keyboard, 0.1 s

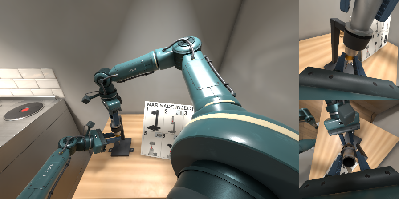R -166 357 400, 1 100 0, -60 1 80, 44. L -171 471 394, 74 38 55, 59 0 -80, 24. Base. Head -49 32. Camera 1353, 0 52 85, 100 0 0

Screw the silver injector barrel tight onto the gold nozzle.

R> a1 r1 q11 L> x24
